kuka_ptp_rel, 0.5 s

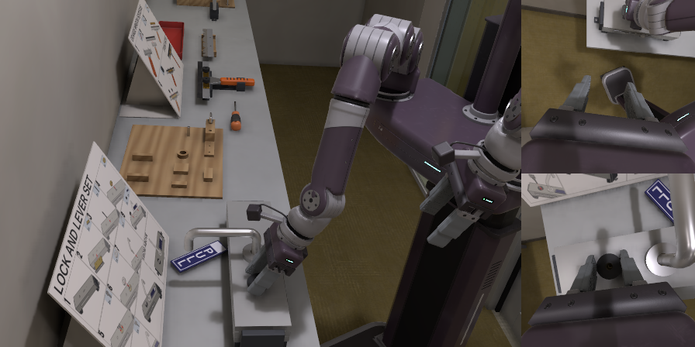R joints -35 67 1 86 113 -27 122, 528 33 94, 43 -20 -88, -42 -91 0, 42. L joints 28 -6 23 121 31 43 98, 347 255 345, 22 -29 -93, -53 -84 14, 60. Torso joints 859. Base. Camera 970 685 879, -46 -69 -56, -86 50 8

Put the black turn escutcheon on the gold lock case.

R: PTP_REL {A1 -1.65, A2 -0.50, A3 2.39, A4 -0.05, A5 -8.64, A6 -2.31, A7 9.98}
R: GRIP(32.6)
L: PTP_REL {A1 0.08, A2 -0.08, A3 0.01, A4 0.07, A5 0.02, A6 0.02, A7 -0.09}
